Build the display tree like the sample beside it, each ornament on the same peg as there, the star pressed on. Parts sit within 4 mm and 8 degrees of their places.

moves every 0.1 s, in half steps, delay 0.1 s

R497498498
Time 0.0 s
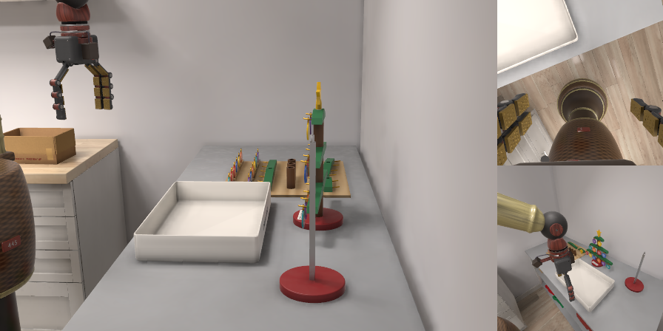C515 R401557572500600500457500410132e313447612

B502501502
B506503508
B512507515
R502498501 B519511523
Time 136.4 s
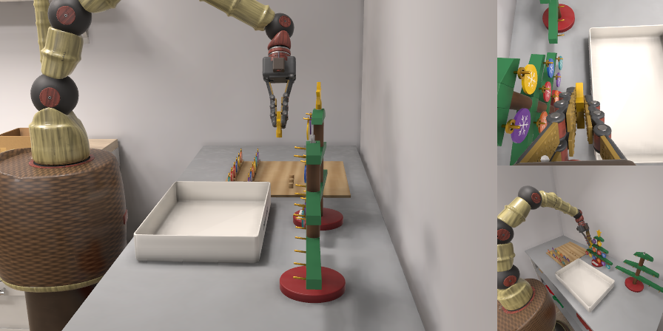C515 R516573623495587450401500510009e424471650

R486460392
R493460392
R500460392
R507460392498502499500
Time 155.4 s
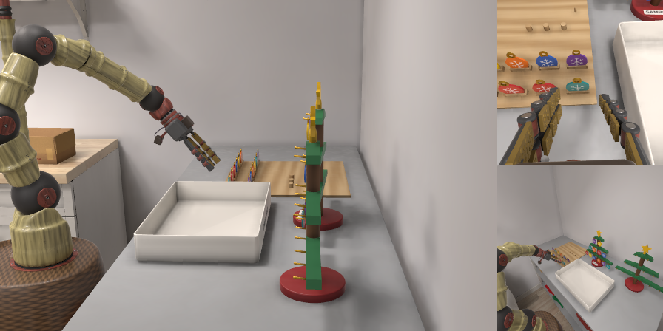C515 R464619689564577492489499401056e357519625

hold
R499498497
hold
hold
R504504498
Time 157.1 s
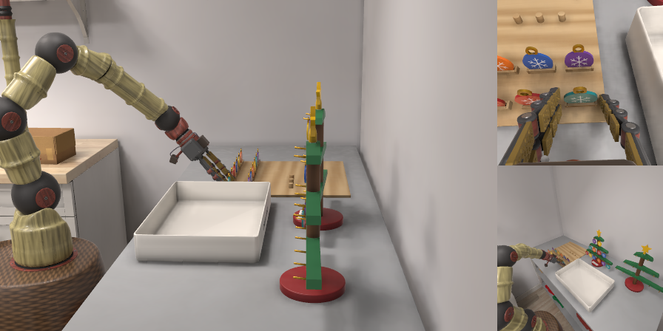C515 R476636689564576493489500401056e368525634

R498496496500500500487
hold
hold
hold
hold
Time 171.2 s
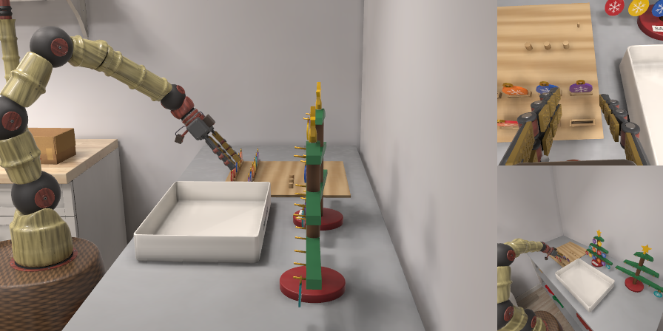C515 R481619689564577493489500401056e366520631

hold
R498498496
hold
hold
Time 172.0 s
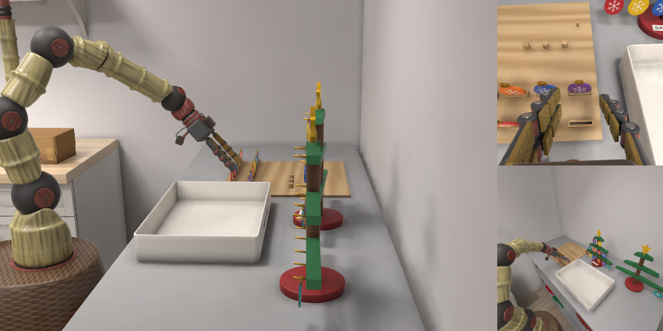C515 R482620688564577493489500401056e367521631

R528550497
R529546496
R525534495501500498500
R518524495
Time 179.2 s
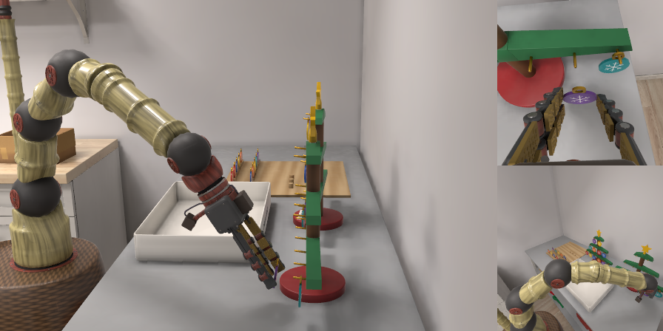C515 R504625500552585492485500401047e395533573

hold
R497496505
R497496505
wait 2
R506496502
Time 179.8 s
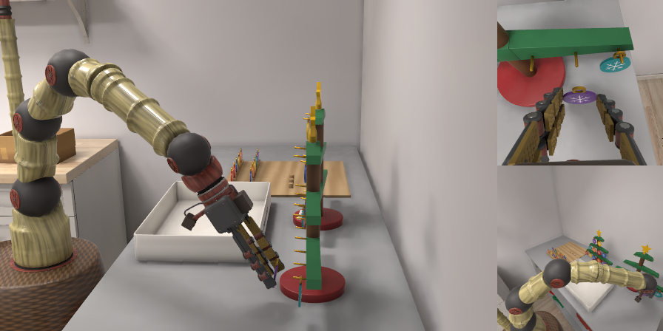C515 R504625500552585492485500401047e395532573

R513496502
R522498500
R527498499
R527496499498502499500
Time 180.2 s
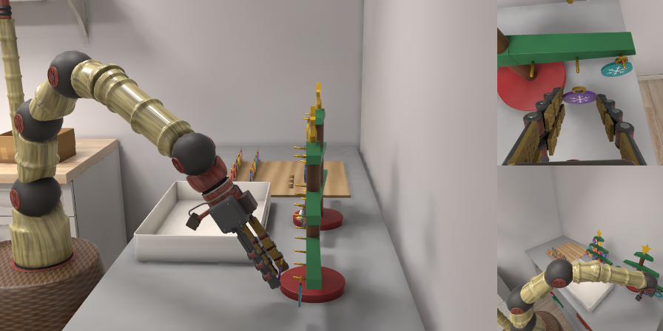C515 R507626500552585492485500401047e397534572

R523498498
R520496499
R517498499501500498500
R513500499
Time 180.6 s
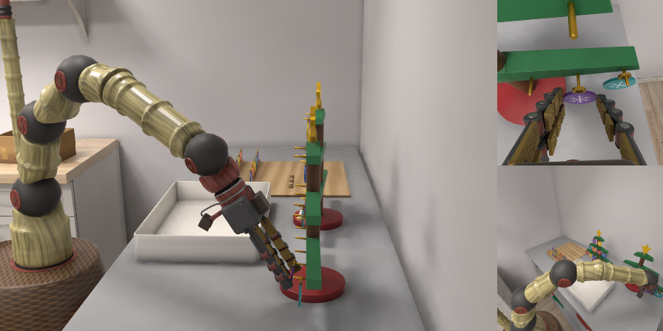C515 R513626499552585491484500401047e400536571

R510498499
hold
hold
hold
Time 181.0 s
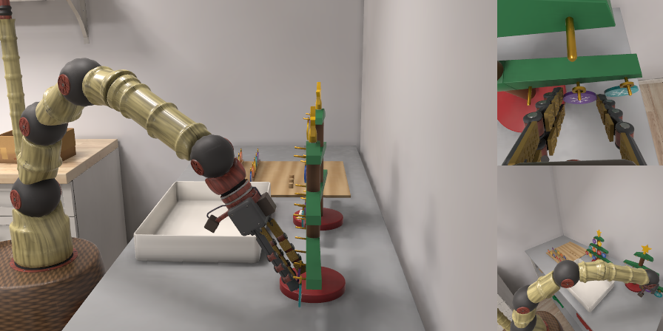C515 R516626499553585492484501401047e402537570

R496498502
R498500503500500500510
R499498502500500500506
hold
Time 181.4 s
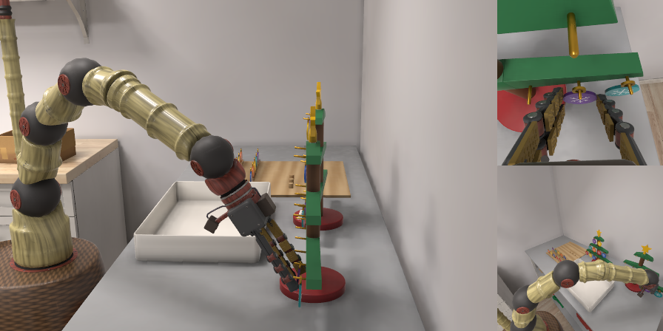C515 R515627499553585492484501401047e402537570

hold
R496496502
hold
hold
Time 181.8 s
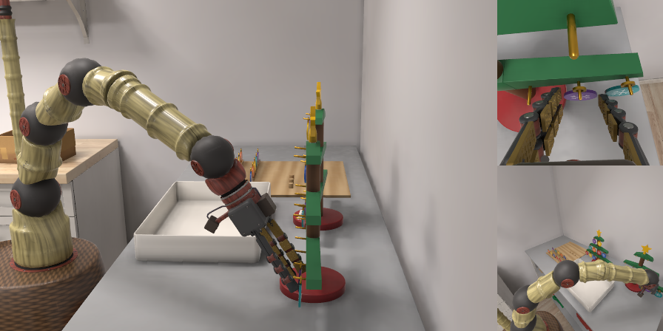C515 R515627499553585492484501401053e402537570

hold
hold
hold
R493488503
R486478503
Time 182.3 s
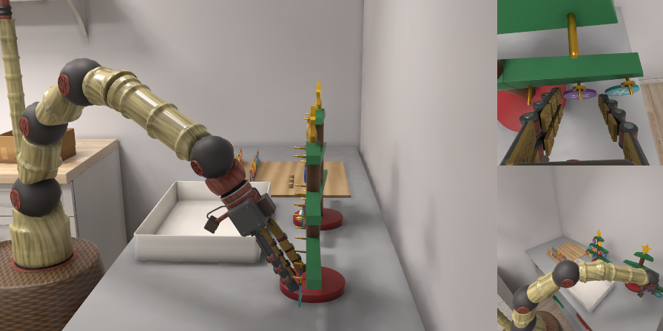C515 R515627499553585492484501401053e402537570

R476468503
R467464507
R452456511
R438454521500500500503
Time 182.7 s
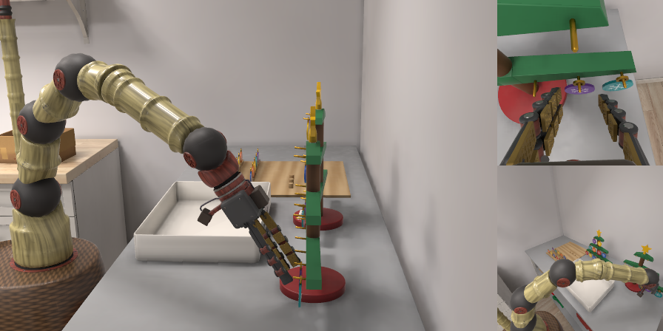C515 R511622500553585492484501401053e398534572

R435452540
R442460562
R460474589500498500500
R475486606
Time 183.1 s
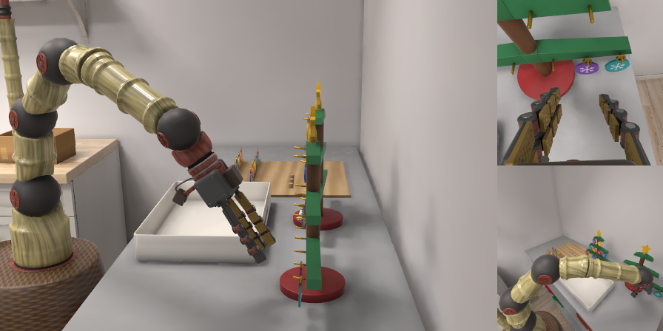C515 R499613507553584491483500401056e387525581

R485494613
R489496613501500498500
R488496615501498498500
R488496615501498498500
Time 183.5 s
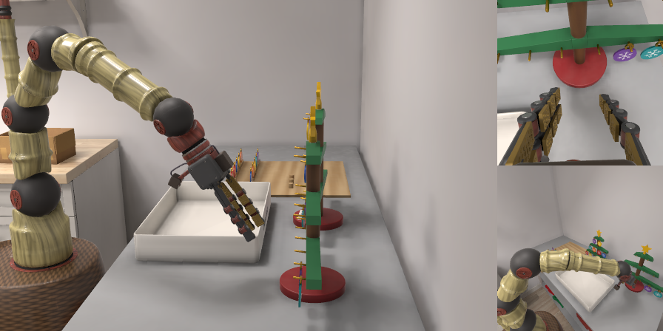C515 R495612530554584491484500401056e378519595

R488496615
R489496613501498498500
R489496613
R489496613501498498500
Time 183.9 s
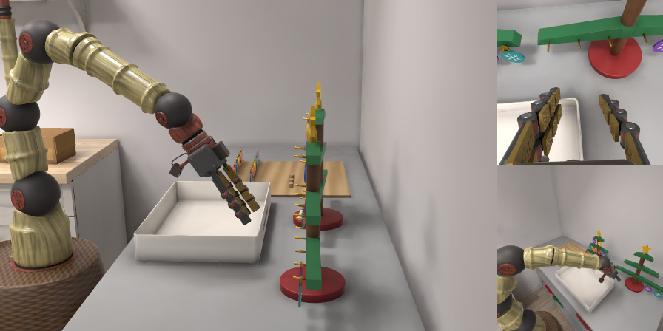C515 R493612554555583491484500401056e369516606

R488496615
R488496615501498498500
R489496613
R491496611501498498500
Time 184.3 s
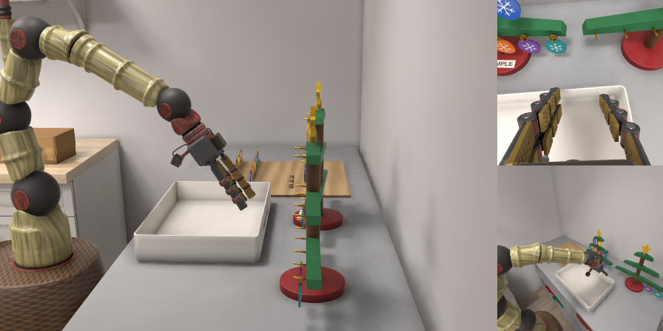C515 R491612578556582491485500401056e360514613

R489496613
R489496613501498498500
R489496613
R491496611502498497500
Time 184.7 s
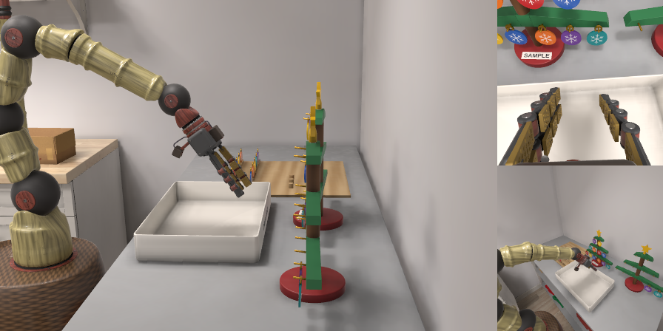C515 R489612602557582491485499401056e354513616

R491498611
R488498612
R489498613503498499500
R491496611
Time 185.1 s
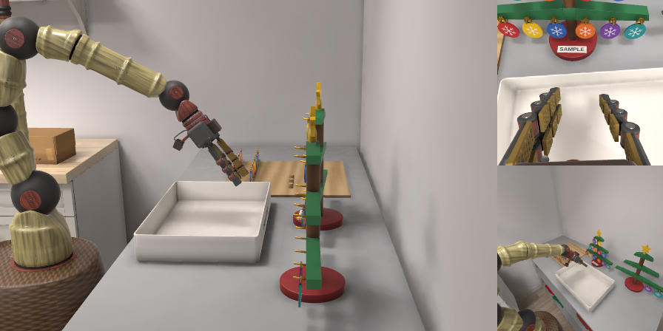C515 R487611626558581491486499401056e352514617

R491498611501498498500
R491498611501498498500
R491498611
R489498610503498499500
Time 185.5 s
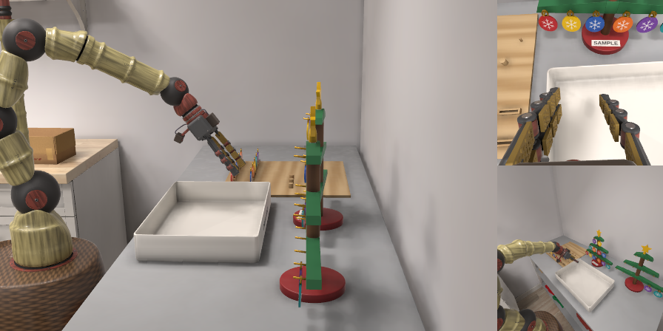C515 R485611650559580491486499401056e355515619

R489496610502498497500
R489496610
R489496610
R492498610501498498500
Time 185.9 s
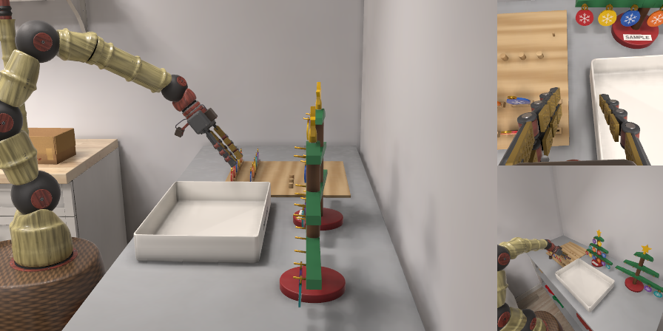C515 R483611674561579492487500401056e361517624

R492498610
R490496609501498498500
R489494610
R489496610502498497500
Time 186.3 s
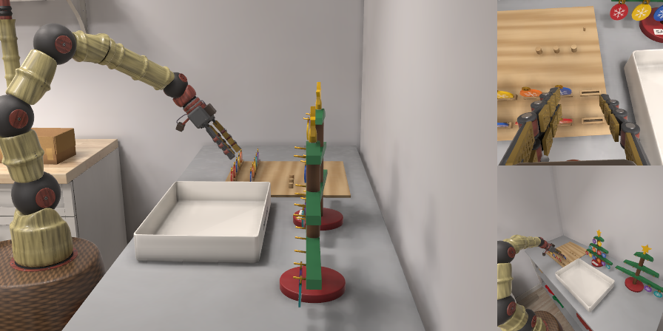C515 R481611698561578491487499401056e368519635

R489498610
R490496609
R490496609501498498500
R489498610
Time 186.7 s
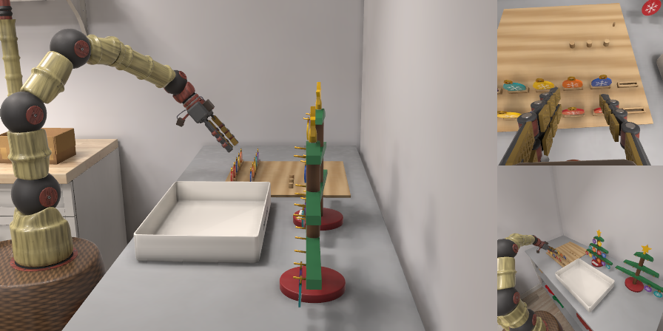C515 R479611721562578492488500401056e374523648

R489500610501498498500
R489502610502498497500
R488510608
R491514604
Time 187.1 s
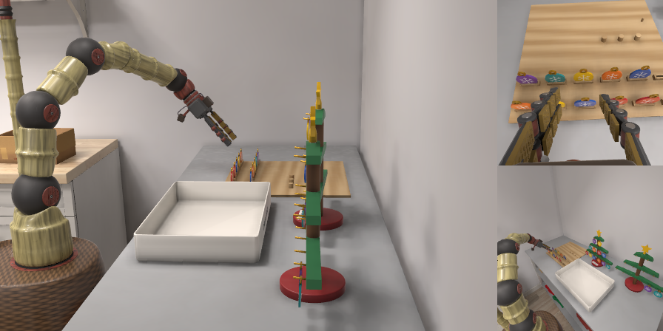C515 R477612745563577492488499401056e379530664

R492516595
R492516584501498498500
R493512565
R494510549
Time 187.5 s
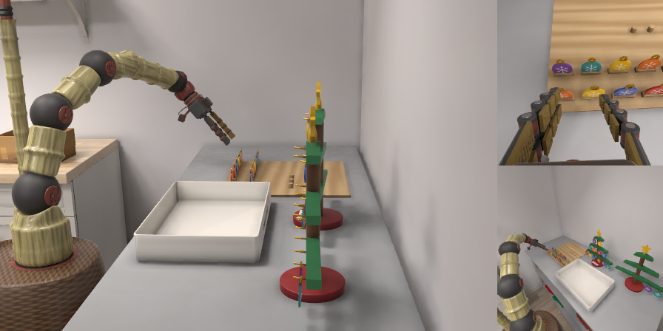C515 R475616766564577492488499401056e383540680

R496506531
R498504518
R497498508
hold
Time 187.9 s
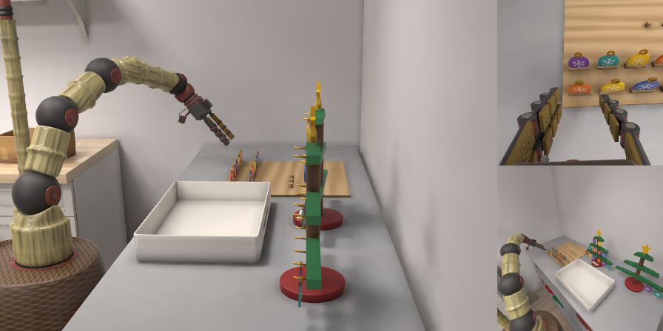C515 R475619775564577492489500401056e384545686

hold
hold
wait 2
R499496494
R500494493
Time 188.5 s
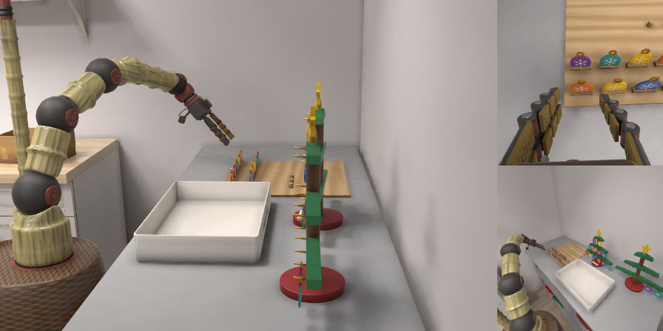C515 R474619775564576493489500401056e384546687

hold
hold
hold
R502504497
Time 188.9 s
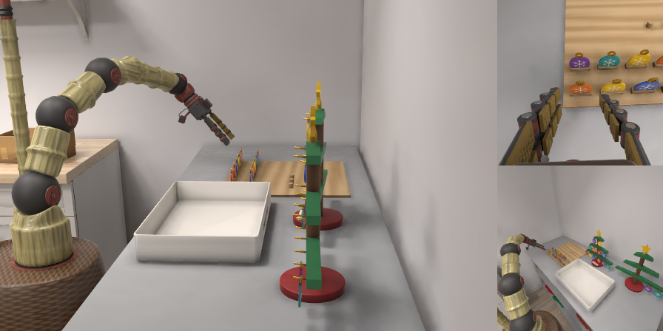C515 R475618775564576493489500401056e384545686

R506516494
R516532494
R523544494
R529550493
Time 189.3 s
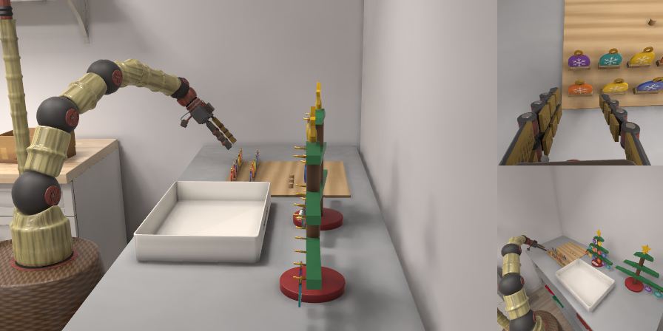C515 R477624774564576493489500401056e385547687

R529548493
R525534495
R518522495
R512514496
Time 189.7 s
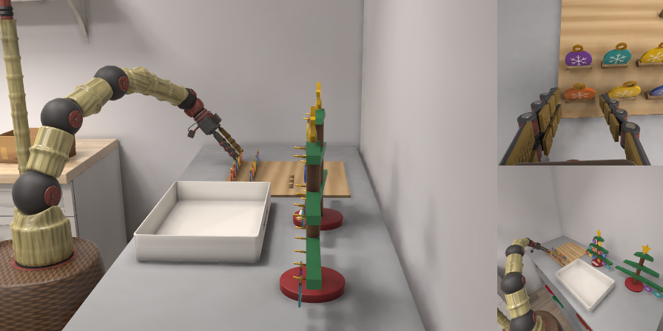C515 R483633773564577493489500401056e389551689

R509510497
hold
hold
R497494498500500500488
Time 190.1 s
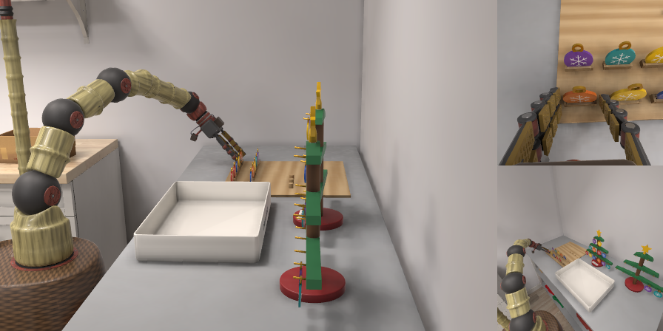C515 R485636773564577493489500401056e390553689

hold
hold
R499496497
hold
hold
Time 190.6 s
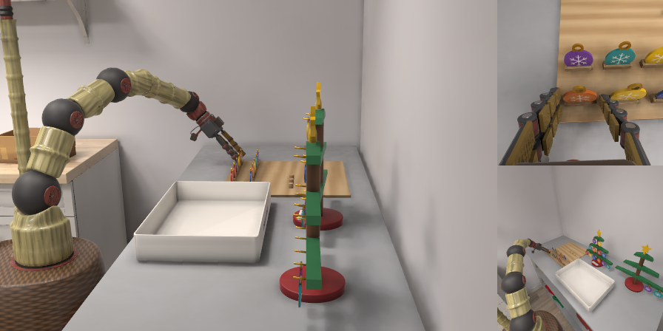C515 R485636773564577493489500401054e390553689

hold
hold
R497496498500500500496
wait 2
R499486497
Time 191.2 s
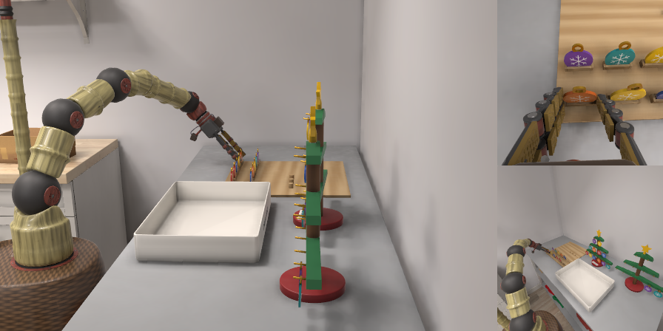C515 R485636773564577493489500401047e390553690

R499474497
R498458496
R498444496
R497424498
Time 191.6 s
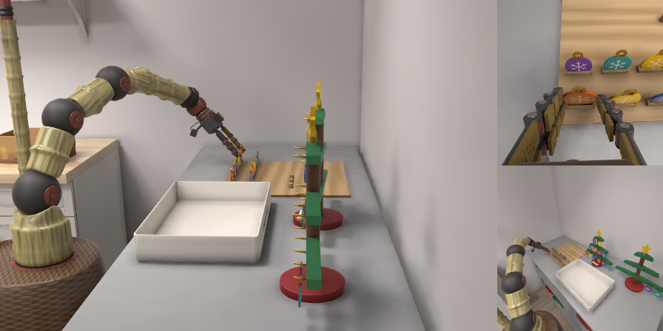C515 R485630773564577493489500401047e390552689

R498408496
R499404487
R501412474
R502432451
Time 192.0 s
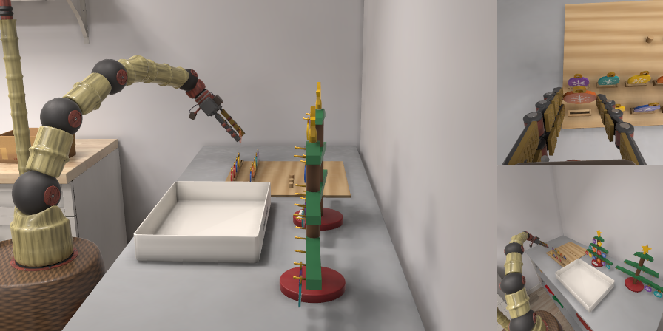C515 R485613772564577493489500401047e389546686

R502452429502500501500
R503478406501500503500
R503492391499500504500
R503502387
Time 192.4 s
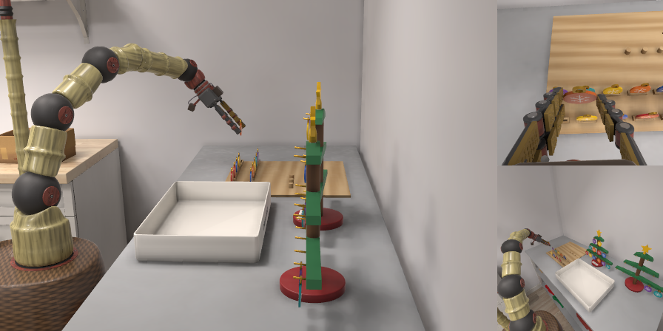C515 R486605756563577494490500401047e386536674

R503500387499502504500
R503500387499502504500
R503500387
R503502387501500503500
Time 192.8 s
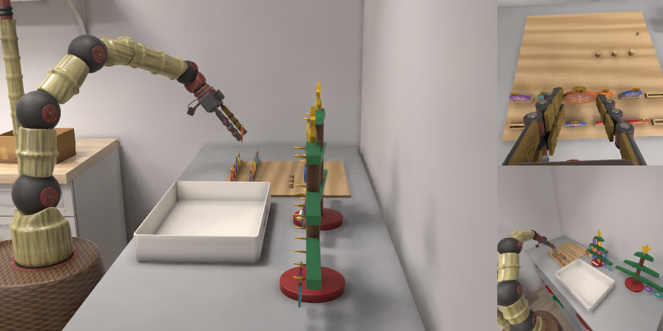C515 R487606732561579494490501401047e381527658

R503502387499500504500
R503502387
R503500387498500503500
R503500387499500504500
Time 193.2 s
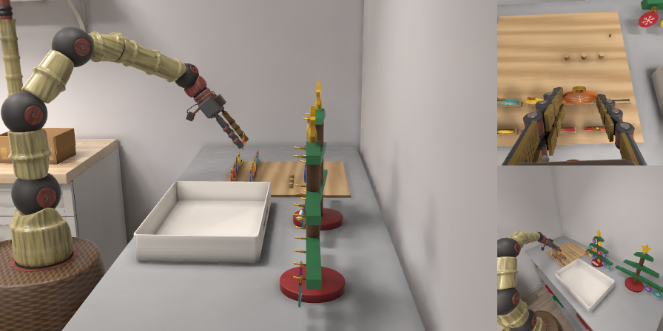C515 R488607709560580494490501400047e376521643

R503500387
R504500385
R503502387498502503500
R503502387499500504500
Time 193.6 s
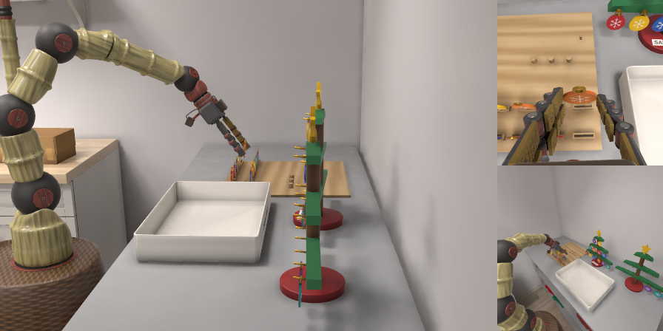C515 R490608685558581495490501400047e369518631

R503502387499500504500
R504500385
R503500387499502502500
R503502387498500503500
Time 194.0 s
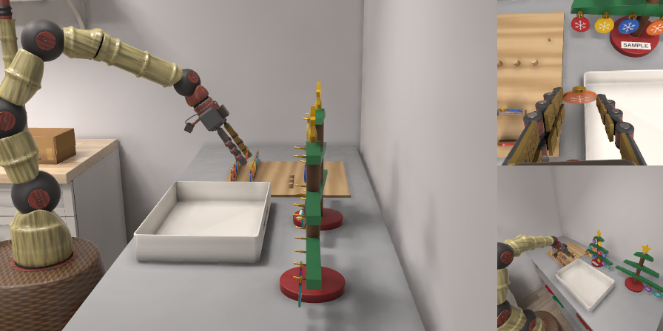C515 R491609661556583495491501400047e363516623

R503502387498500503500
R503502387499502504500
R503500387
R503500387499500502500
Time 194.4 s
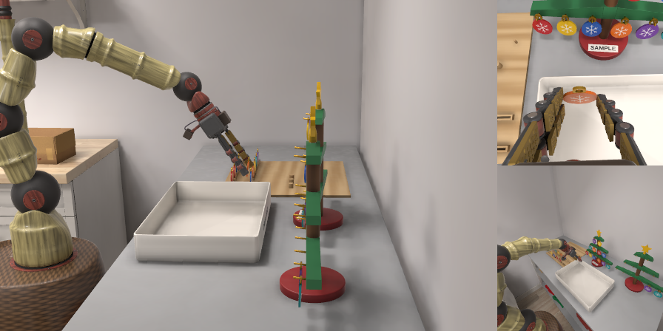C515 R492610638554584496491501400047e359514619

R503500387499500502500
R503502387498500503500
R504504385498500503500
R504502385498502503500
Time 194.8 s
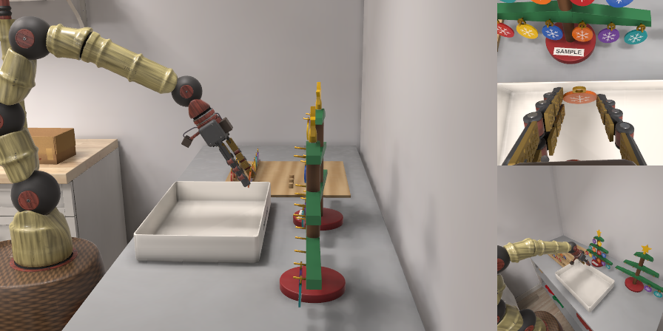C515 R493611614552585496492501400047e359514616

R503502387501502503500
R503502387499500504500
R503502387
R505500388
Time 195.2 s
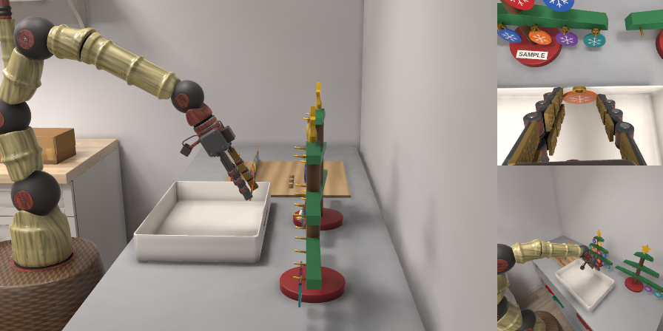C515 R494612590550587497492501400047e363514613

R502502389498502503500
R502502389
R505502388498500503500
R505502388
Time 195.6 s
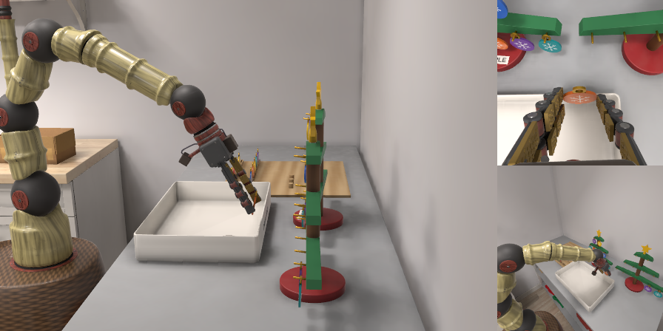C515 R496613567548588497491501400047e370515608

R504502390499500502500
R504502390499500502500
R506504391498502503500
R511512394498502503500
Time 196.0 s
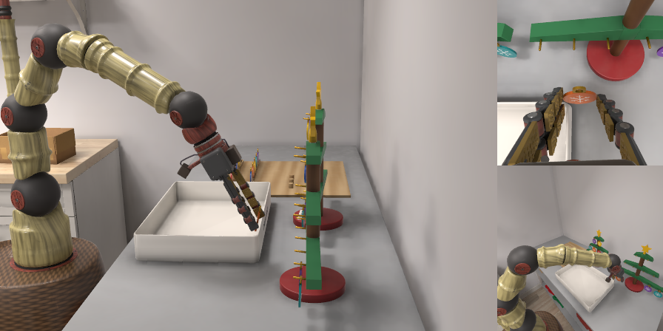C515 R497614543547588497492501400047e379518598

R519520400499500502500
R524528413
R526532428
R523528448
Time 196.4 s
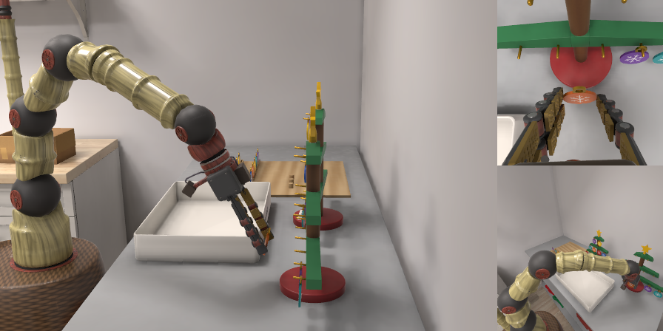C515 R502620522545589498492501400047e389525586

R520522463
R514514476
R509508487
hold
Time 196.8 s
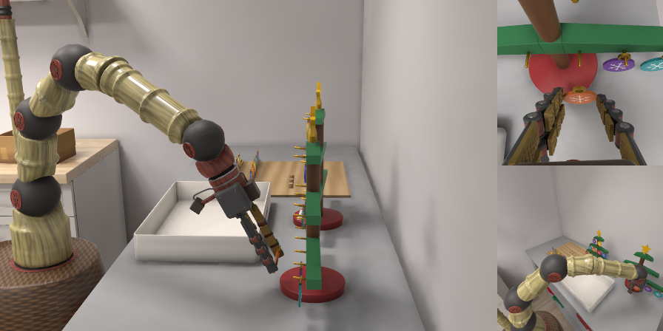C515 R506625515545589497492501400047e396530579

hold
R496496502
hold
hold
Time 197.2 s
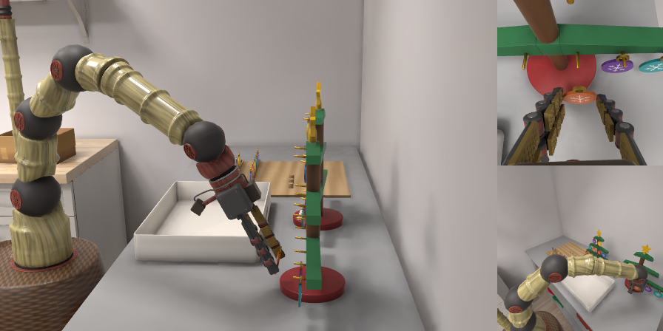C515 R506625514545589497492500400047e396530579

hold
R498496503
R498496506
hold
hold
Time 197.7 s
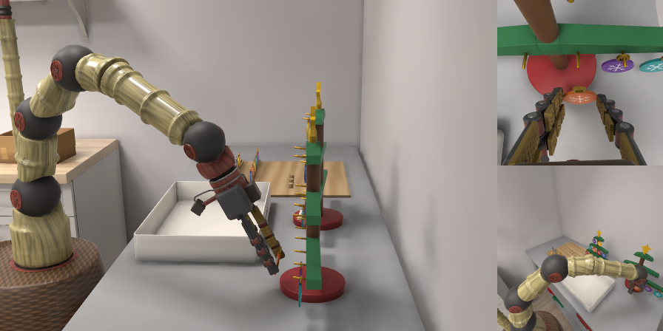C515 R506625515545589497492500400047e396530579

hold
R504496501
R512496501
R520496499500502500500
